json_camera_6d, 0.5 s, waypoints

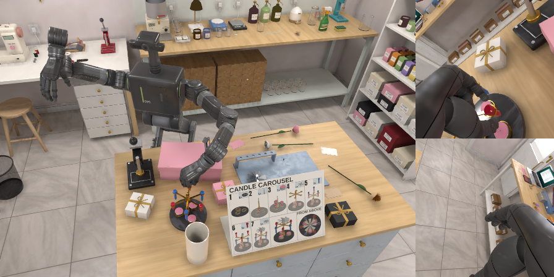R -625 -202 1297, -2 74 67, -21 65 -73, 96, tips 15 -12 123, 21 106 124, 4 106 125, -13 107 122, -28 104 102. L -81 200 1340, -5 75 66, 97 -12 21, 17, tips 15 -24 125, 15 -69 126, 6 -43 67, -10 -42 60, -22 -40 55. Base. Camera 1186, 2 -74 -67
{"right": {"position": [-0.625, -0.202, 1.297], "rotation": [0.978, 0.153, -0.139, -0.206, 0.651, -0.731], "gripper": 0.096, "thumb": [0.015, -0.012, 0.123], "index": [0.021, 0.106, 0.124], "middle": [0.004, 0.106, 0.125], "ring": [-0.013, 0.107, 0.122], "little": [-0.028, 0.104, 0.102]}, "left": {"position": [-0.081, 0.200, 1.340], "rotation": [-0.237, -0.649, 0.723, 0.970, -0.117, 0.213], "gripper": 0.017, "thumb": [0.015, -0.024, 0.125], "index": [0.015, -0.069, 0.126], "middle": [0.006, -0.043, 0.067], "ring": [-0.010, -0.042, 0.060], "little": [-0.022, -0.040, 0.055]}, "base": [0.000, 0.000, 0.000]}

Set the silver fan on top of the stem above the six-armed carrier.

{"right": {"position": [-0.626, -0.202, 1.297], "rotation": [0.978, 0.153, -0.139, -0.206, 0.653, -0.729], "gripper": 0.096, "thumb": [0.015, -0.012, 0.123], "index": [0.021, 0.106, 0.124], "middle": [0.004, 0.106, 0.125], "ring": [-0.013, 0.107, 0.122], "little": [-0.028, 0.104, 0.102]}, "left": {"position": [-0.075, 0.181, 1.324], "rotation": [-0.224, -0.654, 0.723, 0.973, -0.114, 0.199], "gripper": 0.025, "thumb": [0.015, -0.019, 0.125], "index": [0.015, -0.075, 0.125], "middle": [0.006, -0.043, 0.074], "ring": [-0.010, -0.041, 0.065], "little": [-0.022, -0.040, 0.058]}, "base": [0.000, 0.000, 0.000]}
